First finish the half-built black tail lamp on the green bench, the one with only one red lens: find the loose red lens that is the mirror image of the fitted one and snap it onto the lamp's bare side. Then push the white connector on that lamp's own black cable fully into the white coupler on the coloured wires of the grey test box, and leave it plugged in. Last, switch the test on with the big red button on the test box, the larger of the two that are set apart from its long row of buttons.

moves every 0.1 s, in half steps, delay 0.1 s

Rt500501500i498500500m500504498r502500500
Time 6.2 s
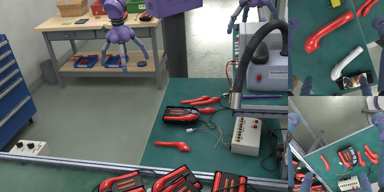C532 R454644571500600500600500506195t500390679i609500679m500609679r391500679 L610624573500600500400500494196t500610679i610500679m500390679r390500679

Rt500505501i492500502m500513494r508500502
Rt500526508i483500505m500514493r517500505
Rt500526507i483500504m500514492r517500504
Rt500527506i483500504m500512493r517500504
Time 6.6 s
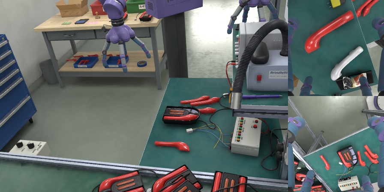C532 R454644571500600500600500506192t500412686i595500683m500623672r405500683 L610624573500600500400500494196t500610679i610500679m500390679r390500679

Rt500530501i485500503m500512492r517500503
Rt500534497i487500502m500511492r517500502
Rt500534494i487500502m500509493r517500501
Rt500532490i488500502r517500500
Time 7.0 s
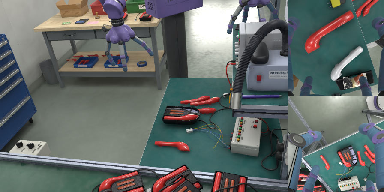C532 R454644571500600500600500506164t500453684i578500686m500637663r426500686 L610624573500600500400500494196t500610679i610500679m500390679r390500679

Rt500531487i488500502r514500500
Rt500529484i488500501r510500499
Rt500524484i487500500r507500498
Rt500519488i487500500r505500498
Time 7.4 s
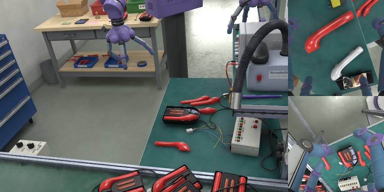C532 R454644571500600500600500506128t500492665i563500688m500640661r441500685 L610624573500600500400500494196t500610679i610500679m500390679r390500679

Rt500516491i488500500r505500498
R485504472487508505500t500514492i488500500r505500498
R459510428468522515500t500514491i488500500r505500498
R444508398452530517500t500514490i488500499r505500498
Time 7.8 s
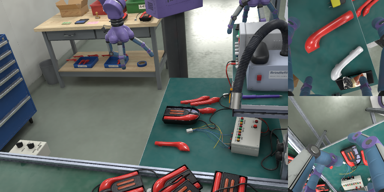C532 R450645564495599490600505498108t500512653i548500688m500640661r447500682 L610624573500600500400500494196t500610679i610500679m500390679r390500679

R445498388444528516500t500513489i487500498r504500498
R453486387442524512500t500514479i486500497r504500497
R461476390441520508500t500512481i487500497
R472466395439514504500t500508487i488500497r501500499
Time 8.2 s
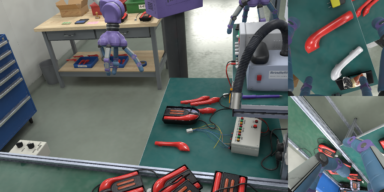C532 R439642540480587456597510477089t500530632i532500685m500640661r453500679 L610624573500600500400500494196t500610679i610500679m500390679r390500679

R482460402439508502500t500503492i488500497
R495454409444500498500t500501494i489500497
R508452418446494495500t500501495i489500497
R519452430448488493500i489500496
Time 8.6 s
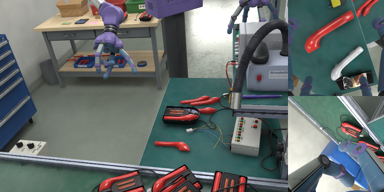C532 R436632519479564426596499472086t500534623i518500681m500640661r453500679 L610624573500600500400500494196t500610679i610500679m500390679r390500679

R530454441453482491500i490500496
R541460452459478490500i493500497
R550466465465474490500
R559474476471468491500
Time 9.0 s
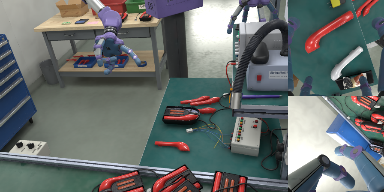C532 R444622508494540409599488488085t500535622i508500678m500640661r453500679 L610624573500600500400500494196t500610679i610500679m500390679r390500679

R562484486475466491500
R562500498483464492500
R563510508490464495500
R559520516496464498500
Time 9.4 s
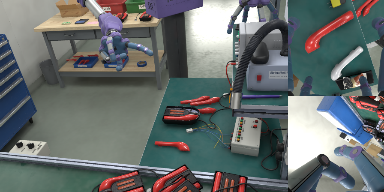C532 R458620506518528406598483514085t500535622i508500677m500640661r453500679 L610624573500600500400500494196t500610679i610500679m500390679r390500679

R554530522500466500500
R546538527504470502500
R533540527508474505500
R525542527510478505500
